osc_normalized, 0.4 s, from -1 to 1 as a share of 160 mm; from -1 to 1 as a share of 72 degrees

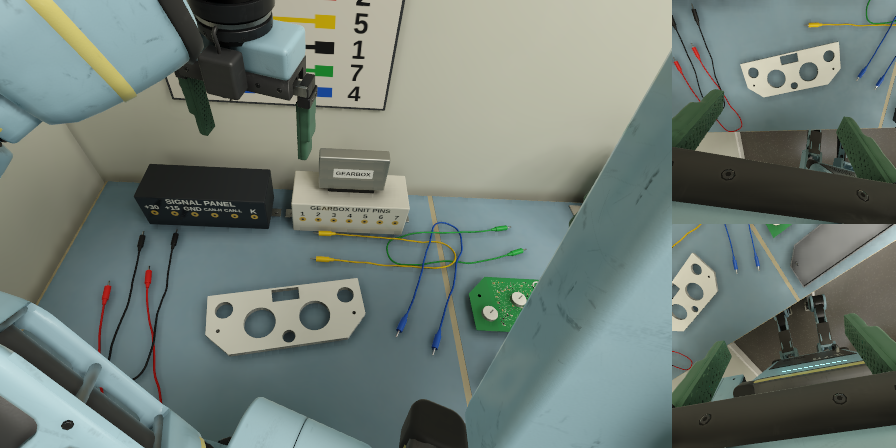R 364 28 438, 0 0 -100, 0 -100 0, 110. L 396 418 399, 4 2 -100, 9 -100 -2, 110. Base. Camera 118 225 662, 58 18 -79, 36 -93 5

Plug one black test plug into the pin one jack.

[0.000, 0.000, 0.000, 0.000, 0.000, 0.000, -1.00, -0.140, 0.340, -0.015, 0.006, -0.037, 0.095, -1.00, 0.000, 0.000, 0.000]
